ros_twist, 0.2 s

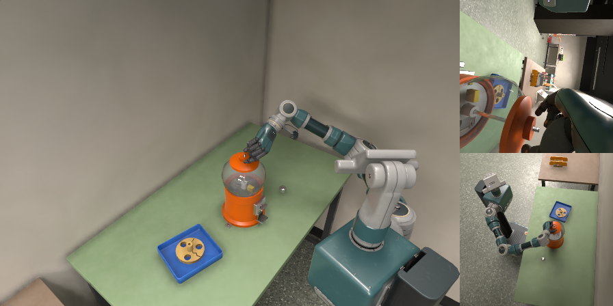R 582 -52 1154, 47 64 -60, -80 60 2, 34, tips 15 12 124, 15 80 125, 6 44 74, -10 41 63, -22 39 57. Base. Camera -162 555 1910, 64 -46 -61, -59 -81 -1

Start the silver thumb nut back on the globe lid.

twist: {linear: {x: -0.025, y: -0.067, z: 0.055}, angular: {x: -0.08, y: 0.07, z: -0.07}}
gripper: {position: 0.030}
thumb: {thumb_x: 0.000, thumb_y: 0.024, thumb_z: 0.000}
index: {index_x: 0.002, index_y: -0.020, index_z: 0.000}
middle: {middle_x: 0.000, middle_y: 0.000, middle_z: 0.000}
ring: {ring_x: 0.000, ring_y: -0.002, ring_z: 0.011}
little: {little_x: 0.001, little_y: 0.000, little_z: 0.006}
cmd_vel: {linear: {x: 0.000, y: 0.000}, angular: {z: 0.00}}
